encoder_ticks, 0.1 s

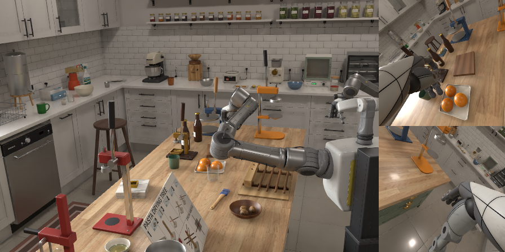R joints 87 58 -43 101 -108 101 -125, 603 -148 269, 0 0 -100, 100 0 0, 104, tips 9 -10 133, 25 112 135, 7 113 135, -11 113 131. L joints 47 95 -17 120 76 -89 60, 566 484 284, 8 2 -100, -93 -36 -8, 0, tips 28 -96 109, 26 -103 118, 6 -59 135, -12 -59 131. Torso joints 664. Base. Camera -1427 913 942, 95 -10 -31, -11 -99 -4
3038,2706,1563,3193,820,3197,628,104,9,-10,133,25,112,135,7,113,135,-11,113,131,2587,3133,1853,3408,2910,1039,2730,0,28,-96,109,26,-103,118,6,-59,135,-12,-59,131,664,0,0,2048

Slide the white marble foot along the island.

3038,2706,1562,3193,819,3197,628,104,9,-10,133,25,112,135,7,113,135,-11,113,131,2416,3248,1890,3386,2883,1174,2783,0,29,-95,110,25,-90,115,6,-59,135,-12,-59,131,664,0,0,2048
